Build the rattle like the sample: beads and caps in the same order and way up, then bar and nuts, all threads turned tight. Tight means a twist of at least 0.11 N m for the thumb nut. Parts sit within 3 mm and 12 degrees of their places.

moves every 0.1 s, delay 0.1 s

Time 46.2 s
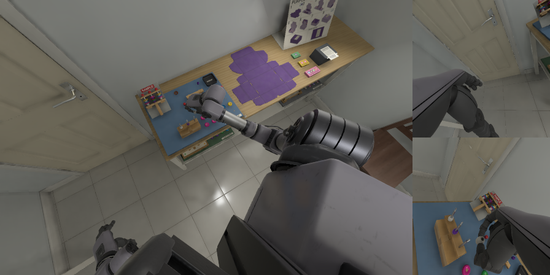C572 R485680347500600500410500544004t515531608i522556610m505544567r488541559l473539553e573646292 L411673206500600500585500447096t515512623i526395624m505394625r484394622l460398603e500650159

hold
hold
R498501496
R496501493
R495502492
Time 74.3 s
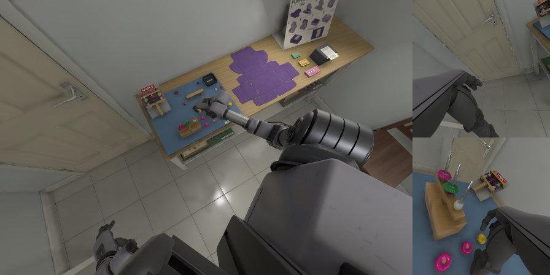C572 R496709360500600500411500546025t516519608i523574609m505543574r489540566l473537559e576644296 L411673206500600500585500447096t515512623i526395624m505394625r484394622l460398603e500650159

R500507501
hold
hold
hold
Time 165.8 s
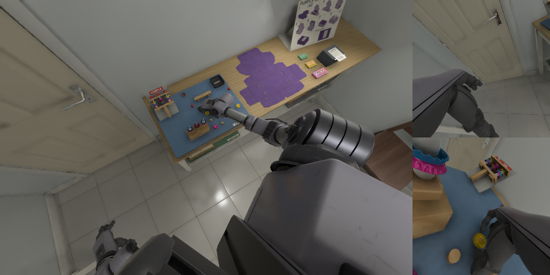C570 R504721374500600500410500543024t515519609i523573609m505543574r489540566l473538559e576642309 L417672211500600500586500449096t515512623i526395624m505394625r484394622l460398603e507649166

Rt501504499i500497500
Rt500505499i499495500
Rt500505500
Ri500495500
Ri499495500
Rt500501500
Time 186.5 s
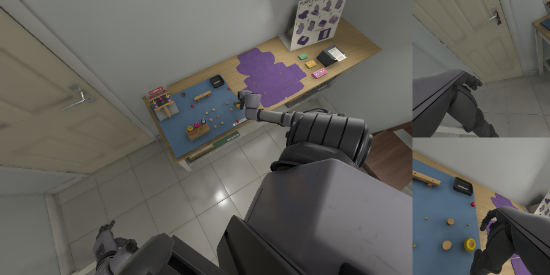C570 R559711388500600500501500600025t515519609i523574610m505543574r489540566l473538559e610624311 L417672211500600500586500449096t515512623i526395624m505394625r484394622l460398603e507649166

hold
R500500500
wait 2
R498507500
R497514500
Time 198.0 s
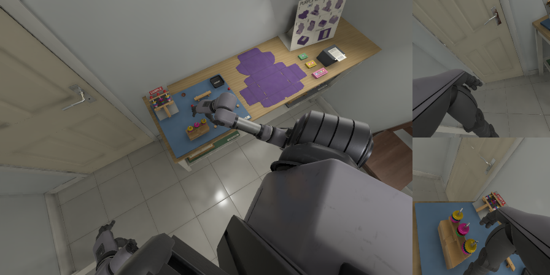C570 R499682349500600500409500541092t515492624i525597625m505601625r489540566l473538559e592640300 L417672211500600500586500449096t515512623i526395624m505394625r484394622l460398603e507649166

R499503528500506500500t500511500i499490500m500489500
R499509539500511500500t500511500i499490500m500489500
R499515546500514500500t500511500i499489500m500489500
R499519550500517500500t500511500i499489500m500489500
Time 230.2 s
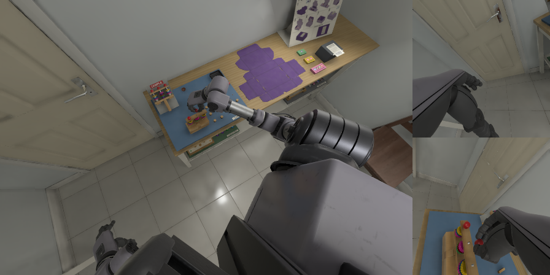C572 R486675345500600500402500519011t515533624i521558625m505559625r488543556l472540551e579638303 L412672203500600500586500449096t515512623i526395624m505394625r484394622l460398603e502649157

R500501500
hold
hold
hold
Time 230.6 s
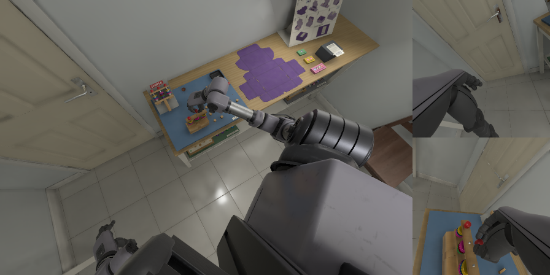C572 R486676345500600500402500519011t515533624i521559625m505560625r488543556l472540551e579639302 L412672203500600500586500449096t515512623i526395624m505394625r484394622l460398603e502649157

hold
Rt500507498
hold
Ri500499500
hold
R500500498
R500501494
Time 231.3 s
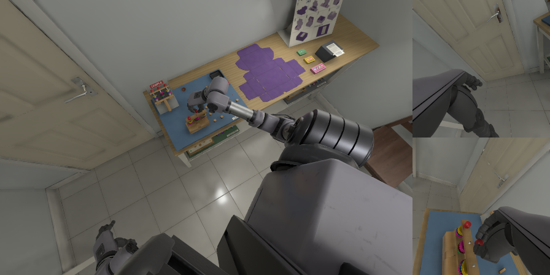C572 R486676345500600500402500519011t515533624i522559625m505560625r488543556l472540551e579639302 L412672203500600500586500449096t515512623i526395624m505394625r484394622l460398603e502649157

R499502492
R499502492
R499503494
R499504497
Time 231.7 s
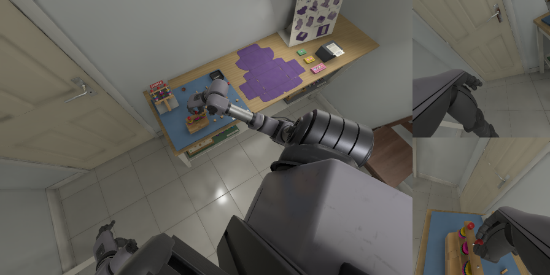C572 R485676343500600500402500519011t515533624i522559625m505560625r488543556l472540551e579640300 L412672203500600500586500449096t515512623i526395624m505394625r484394622l460398603e502649157

R499504499
R500503500
R500503500
R500503500
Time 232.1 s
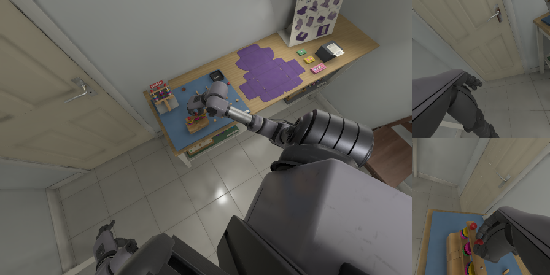C572 R485678342500600500402500519011t515533624i522559625m505560625r488543556l472540551e578641298 L412672203500600500586500449096t515512623i526395624m505394625r484394622l460398603e502649157

R500503500i500497499
R500502500t500508498
R500502500500504500500m500494497
R500501500500511500500
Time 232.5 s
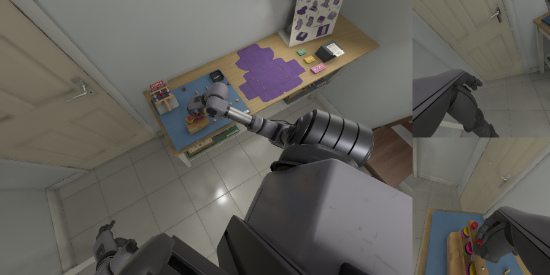C572 R485679342500600500402500519011t515533624i521559625m505560625r488543556l472540551e578641297 L412672203500600500586500449096t515512623i526395624m505394625r484394622l460398603e502649157

R500501499500520500500
R499501499500529500500t500505498i500499499m500495498
R499501500500538500500t501507498
R499500500500545500500t501509498i500498500m500494498
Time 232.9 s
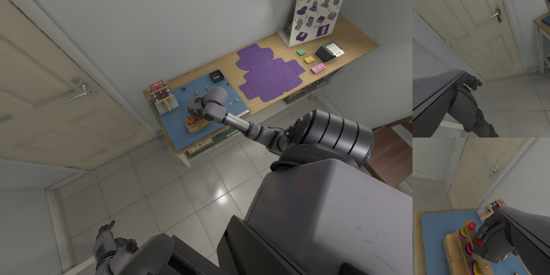C572 R485679342500600499414500551011t514533624i521558624m505560625r488543556l472540551e571647283 L412672203500600500586500449096t515512623i526395624m505394625r484394622l460398603e502649157

R499500500501547499500t502513496i500496499m500492497
R498501501501549499500t502516495i500494499m500490496
R498501501501549499500t502514495
R499501501500548499500t501512496m500491496
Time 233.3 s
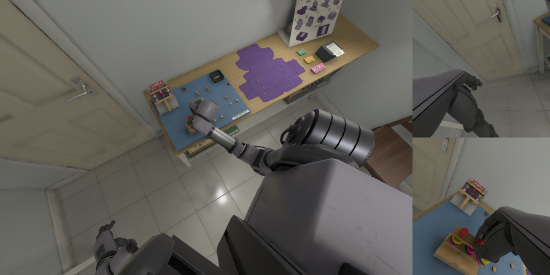C572 R485679342500600499459500591010t515534624i521558625m505560625r488543556l472540551e556650270 L412672202500600500586500449096t515512623i526395624m505394625r484394622l460398603e502649157

R499500500500546500500t501511497i500496499m500492497
R500500501501540499500t501509497i500497499m500493497
R500501501501531499500t501508498i500498499
R500501501500521499500t501507498i500499499m500494498
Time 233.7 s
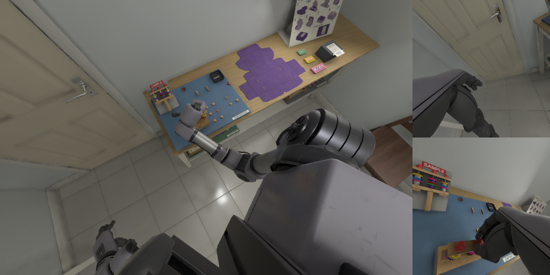C572 R485679342499600500524500597010t515534624i521558625m505560625r488543556l472540551e539649266 L412672203500600500586500449096t515512623i526395624m505394625r484394622l460398603e502649157

R500500500500512499500t501505499m500495498
R500500500500505500500t501506499i500499500m500494498r500500501
Rt501505499i500499500m500495498l500500501
Rr500500502l500499501
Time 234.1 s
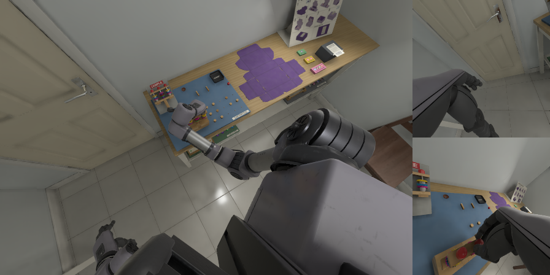C572 R485679342500600500544500590011t515533624i521558625m505560626r488543556l472540551e535648268 L412672203500600500586500449096t515512623i526395624m505394625r484394622l460398603e502649157

Rr500499502l500499502
Rt500502499i500499500m500498499r500500501l500500501
Rt499500500i500499500m500499500r500500499l500501499
Rt500499500i500501500m500501500
hold
Rt500499500i500502500m500501500
Rt500499500i500502500m500502500
Rt500495500i501506500m500506500
Rt500493500i501508500m500509499r500499504l500498504
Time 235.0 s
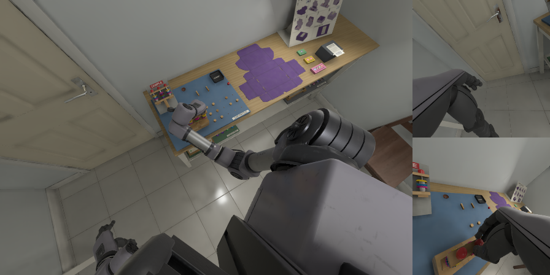C572 R485679343500600500544500590015t515531624i522560625m505561626r488542557l472540551e535648268 L412672203500600500586500449096t515512623i526395624m505394625r484394622l460398603e502649157

Rt500495500m500506499r500498506l501498505
Ri500504500m500503500r500498507l501498506
Rr500499505l500499504
Rr500500503l500500503
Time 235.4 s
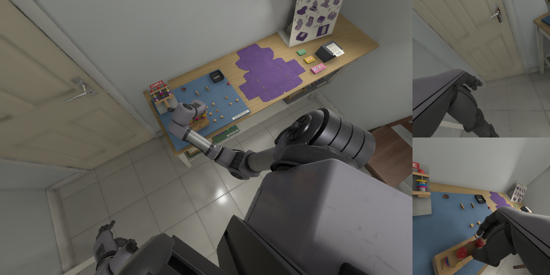C572 R485679342500600500544500590028t515525624i522568625m505569625r489540562l473538556e535648268 L412672203500600500586500449096t515512623i526395624m505394625r484394622l460398603e502649157

Rr500500502l500500502
hold
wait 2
R500498500
R500496500
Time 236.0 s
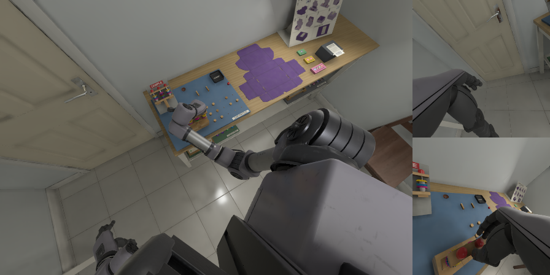C572 R485679342500600500544500590029t515525624i522568625m505569626r489540566l473538559e535648268 L412672203500600500586500449096t515512623i526395624m505394625r484394622l460398603e502649157

R500491500
R500486500
R500482500
R500481500
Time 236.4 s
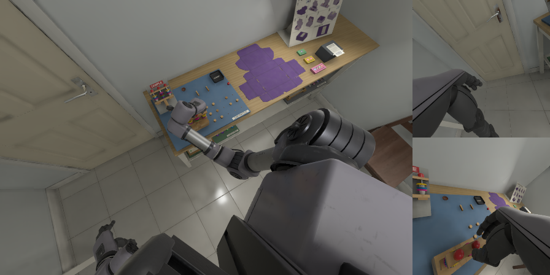C572 R485675342500600500544500590029t515525624i522568625m505569626r489540566l473538559e534648268 L412672203500600500586500449096t515512623i526395624m505394625r484394622l460398603e502649157

R500485500
R500493500
hold
hold
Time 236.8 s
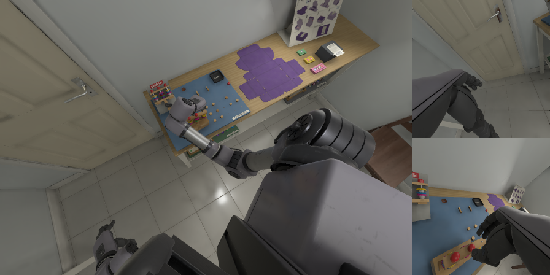C572 R485670342500600500544500590029t515525624i522568625m505569626r489540566l473538559e532648269 L412672203500600500586500449096t515512623i526395624m505394625r484394622l460398603e502649157

B500499500
B499493500
B497483500
B495471500
B494459500
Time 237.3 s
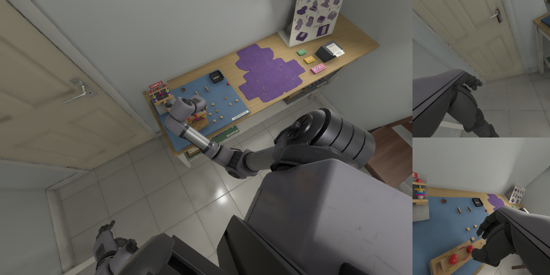C572 R492671347500600500543500590029t515525624i522568625m505569626r489540566l473538559e541649275 L421673207500600500586500449096t515512623i526395624m505394625r484394622l460398603e512650163

B492449500
B491443500
B490438500
B490436500
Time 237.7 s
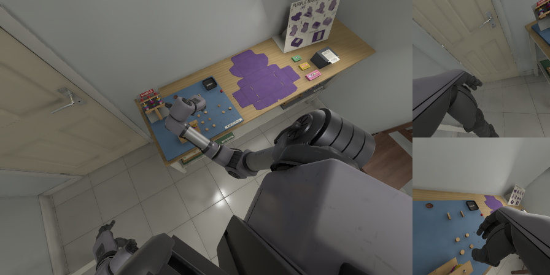C572 R486671349500600500545500590029t515525624i522568625m505569626r489540566l473538559e533649274 L413673209500600500585500448096t515512623i526395624m505394625r484394622l460398603e503650163

B490436500
B491439500
B492445500
B493454500
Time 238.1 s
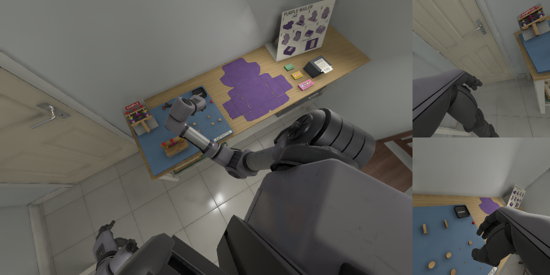C572 R484670347500600500543500590029t515525624i522568625m505569626r489540566l473538559e532648274 L414673206500600500586500450096t515512623i526395624m505394625r484394622l460398603e504649162

B494463500
B495474500
B498486500
hold
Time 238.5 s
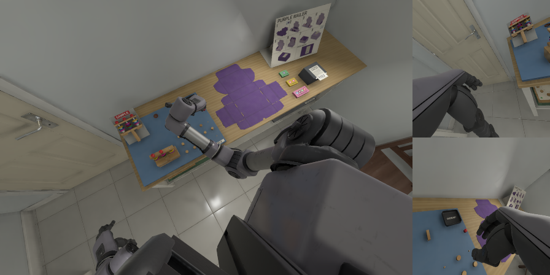C572 R484672346500600500543500590029t515525624i522568625m505569626r489540566l473538559e532650272 L413675205500600500586500449096t515512623i526395624m505394625r484394622l460398603e503651160

hold
hold
hold
hold
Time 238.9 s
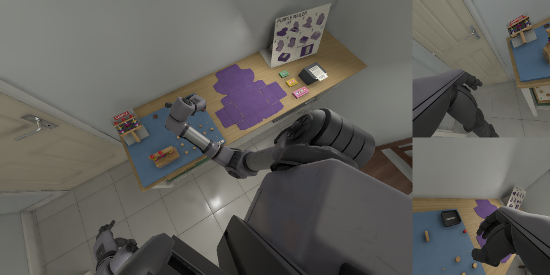C572 R485668338500600500544500590029t515525624i522568625m505569626r489540566l473538559e531646264 L411670199500600500585500448096t515512623i526395624m505394625r484394622l460398603e501647153

hold
hold
R502506505
R503512510500498500500
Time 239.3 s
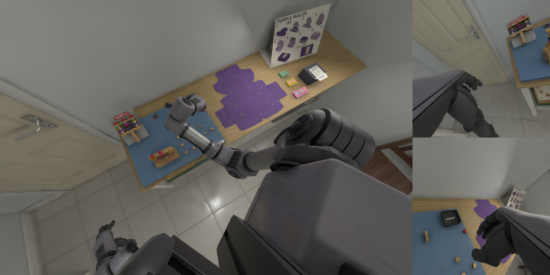C572 R485669339500600500544500590029t515525624i522568625m505569626r489540566l473538559e532646265 L411670199500600500585500448096t515512623i526395624m505394625r484394622l460398603e501647153

R505517513500487500500
R506520515500475500500
R507520515500467500500
R506521516500462500500
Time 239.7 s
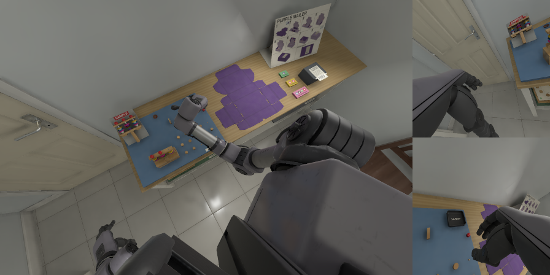C572 R487676344500600500521500598029t515525624i522568625m505569626r489540566l473538559e539647268 L411670199500600500585500448096t515512623i526395624m505394625r484394622l460398603e501647153

R505521517500461501500
R506521517500460501500
R507521517500460501500
R506521517500460501500
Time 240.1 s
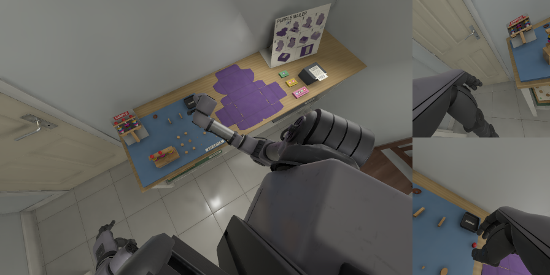C572 R490687352501600500457501590029t515525624i522568625m505569626r489540566l473538559e564646280 L411670199500600500585500448096t515512623i526395624m505394625r484394622l460398603e501647153

R506521516500461501500
R506521517500461501500
R506521517500461501500
R505520517500461501500
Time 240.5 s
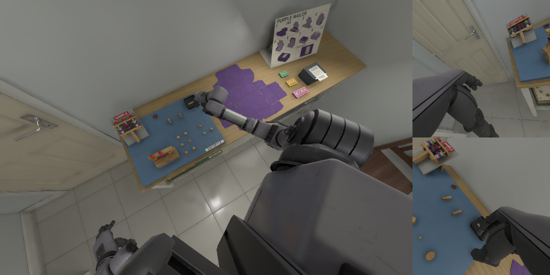C572 R492695358501600500419501558029t515525624i522568625m505569626r489540566l473538559e573641291 L411670199500600500585500448096t515512623i526395624m505394625r484394622l460398603e501647153

R506520516500463501500
R505517515500467501500
R503513512500477501500
R502509508500486501500
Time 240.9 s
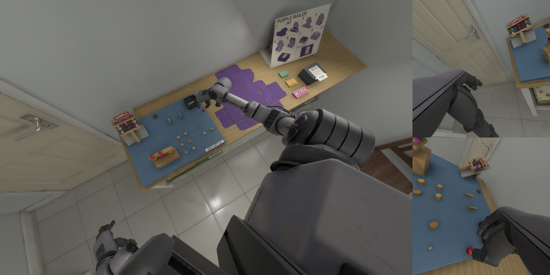C572 R494703365500600500401500511029t515525624i522568625m505569626r489540566l473538559e572635306 L411670199500600500585500448096t515512623i526395624m505394625r484394622l460398603e501647153

R502507505500493500500
R502505504
R501503502
R500501501
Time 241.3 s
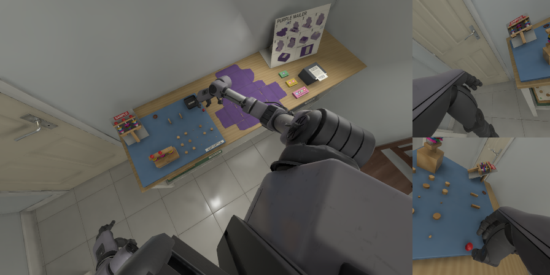C572 R495706367500600500400500502029t515525624i522568625m505569626r489540566l473538559e568633309 L411670199500600500585500448096t515512623i526395624m505394625r484394622l460398603e501647153

hold
hold
hold
R500507498
R499514496
